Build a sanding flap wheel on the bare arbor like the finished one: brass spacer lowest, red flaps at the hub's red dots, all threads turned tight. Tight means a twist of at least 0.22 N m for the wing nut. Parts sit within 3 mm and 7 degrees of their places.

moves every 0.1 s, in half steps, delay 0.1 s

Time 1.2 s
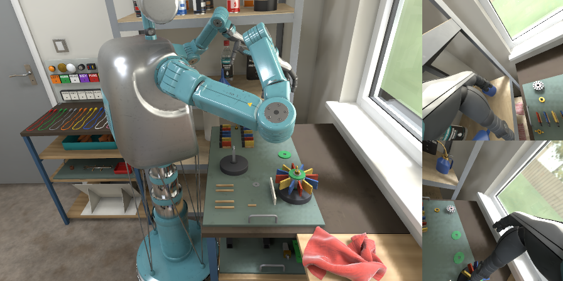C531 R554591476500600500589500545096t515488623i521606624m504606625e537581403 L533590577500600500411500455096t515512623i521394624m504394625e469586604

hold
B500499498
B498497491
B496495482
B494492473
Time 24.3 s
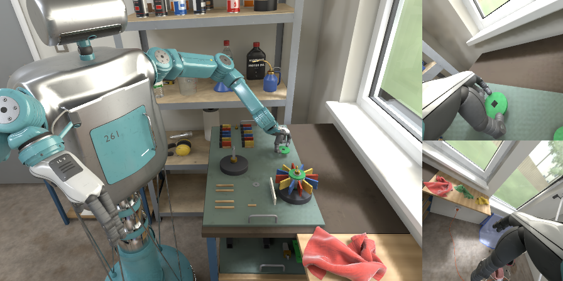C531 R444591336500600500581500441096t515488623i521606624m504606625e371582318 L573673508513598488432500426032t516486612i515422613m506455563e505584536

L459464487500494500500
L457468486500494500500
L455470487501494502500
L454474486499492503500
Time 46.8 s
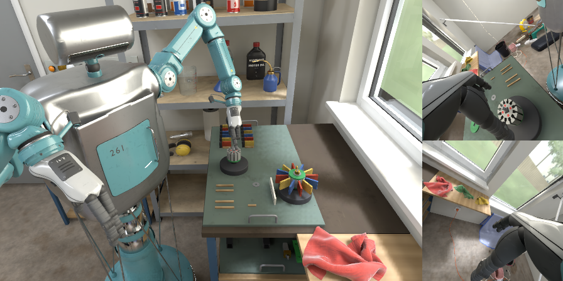C531 R444591336500600500581500441096t515488623i521606624m504606625e379588315 L515647490500600500486500599071t515512623i515396624m506457575e489538540

R500502500e504500495 Le490502490
hold
hold
hold
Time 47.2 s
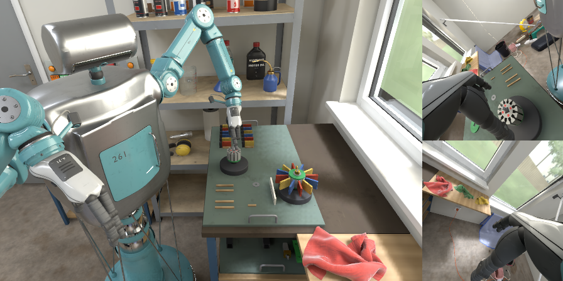C531 R444591336500600500581500441096t515488623i521606624m504606625e380588314 L515647490500600500486500599071t515512623i515396624m506457575e487538537

hold
hold
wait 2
L498504508500510500500t500489501i500507501
L500506517500522500500t500484501i500512501
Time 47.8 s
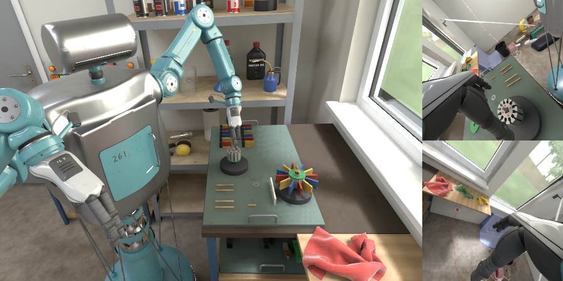C531 R444591336500600500581500441096t515488623i521606624m504606625e380588314 L515647490500600500486500599071t515512623i515396624m506457575e487538537

L500508524500530500500t500485501i500511500
L499508527500534500500t500487500i500507499
L499510534500544500500t500486500i500508499
L498512540500554500500t500487500i500512500
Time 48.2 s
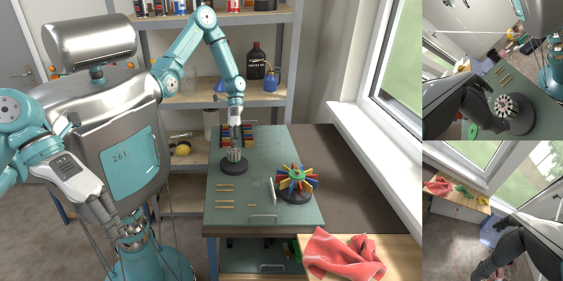C531 R444591336500600500581500441096t515488623i521606624m504606625e380588314 L515649495500600500507500600046t515495624i515410625m506457575e490539536

L498514547500560500500t500489500i500512500
L498514550502564499500t500491500i500512500
L497516553502564499500t500492500i500512500
L496516551501566502500t500492500i500512500
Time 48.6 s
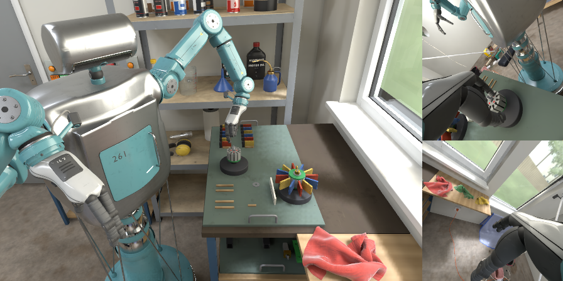C531 R444591336500600500581500441096t515488623i521606624m504606625e380588314 L515651504501600500549500587025t515480624i515424625m506457575e496543535

L498516550501566502500t500491500i500511500
L498516550502566499500t500497499i500505499m500500499
L496514551502566499500t500501500i500502500e520512486
L496514551502566499500t500499500
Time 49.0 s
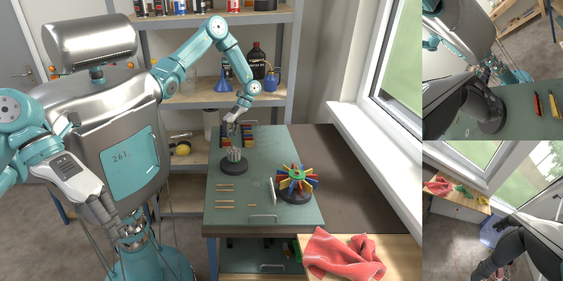C531 R444591336500600500581500441096t515488623i521606624m504606625e380588314 L515655515500600500584500554009t515471624i516437625m506457574e501548534

L499514552502564499500t501493498i501507498m500500499
L498516550500564500500t500499500i500502500m500500501
L496516551501566502500t500499500i500502500m500500501
L496514551503566501500t500494499i500506498m500500499
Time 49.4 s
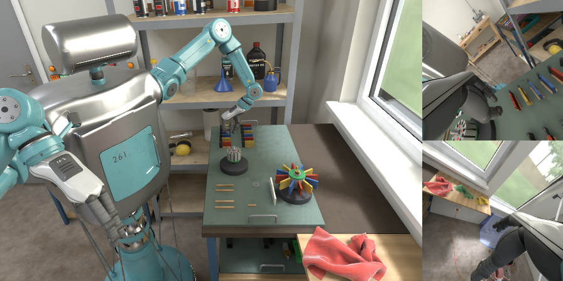C531 R444591336500600500581500441096t515488623i521606624m504606625e380588314 L514658527501600499600500508004t516468623i516441624m506457574e504550532

L498514550502566499500t500501500i500499500m500499500
L499514552502566499500t500496499i500504499m500500499
L497516553502566499500t499502501i499495501m500500501
L496514551500566500500t500498500i500501500m500501500
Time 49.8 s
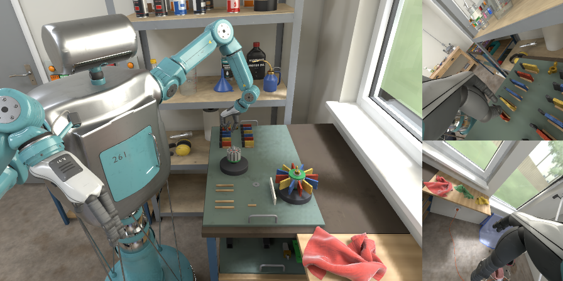C531 R444591336500600500581500441096t515488623i521606624m504606625e380588314 L514661538500600500591500459003t515467623i516442624m506456574e505550529

L498514550500566500500t500502501i499496501m500500501
L499514552502566499500e513494479
L497514553502564499500e516496477
L496514551502564499500e511500485
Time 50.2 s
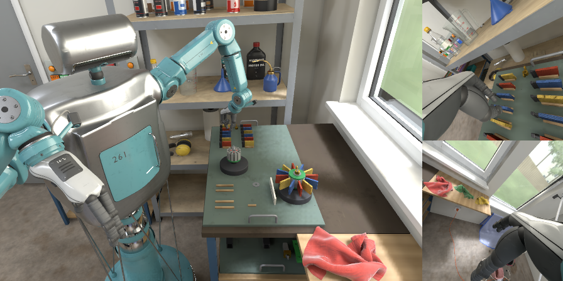C531 R444591336500600500581500441096t515488623i521606624m504606625e380588314 L514665549500600500560500420004t515467624i516440625m506457574e507549526

L497514546502560499500e507506495
L499512542500556500500
L498510536500546500500
L499508527502536499500
